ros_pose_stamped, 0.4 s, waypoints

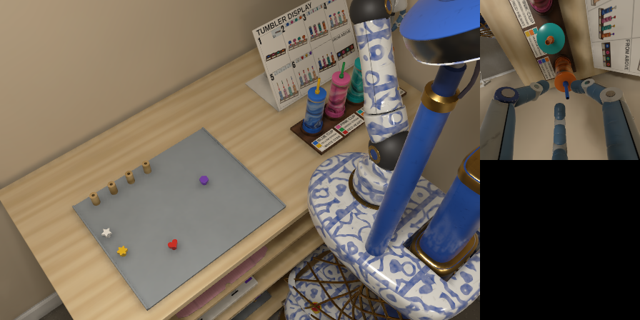R 398 -394 1128, 1 -3 -100, 66 -75 3, 37, tips 0 -26 147, 23 13 146, -23 13 146. Base. Camera -294 767 2084, 48 -38 -79, -64 -77 -2
pose: {position: {x: 0.3976, y: -0.3936, z: 1.1282}, orientation: {x: 0.935, y: 0.355, z: -0.003, w: 0.016}}
gripper: {position: 0.0369}
thumb: {thumb_x: 0.0000, thumb_y: -0.0264, thumb_z: 0.1469}
index: {index_x: 0.0228, index_y: 0.0134, index_z: 0.1463}
middle: {middle_x: -0.0231, middle_y: 0.0130, middle_z: 0.1463}
base: {forward: 0.0000, left: 0.0000, turn_left: 0.000}

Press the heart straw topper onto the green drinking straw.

pose: {position: {x: 0.3872, y: -0.2409, z: 1.1322}, orientation: {x: 0.871, y: 0.491, z: -0.004, w: 0.011}}
thumb: {thumb_x: 0.0000, thumb_y: -0.0264, thumb_z: 0.1470}
index: {index_x: 0.0226, index_y: 0.0134, index_z: 0.1462}
middle: {middle_x: -0.0233, middle_y: 0.0130, middle_z: 0.1463}
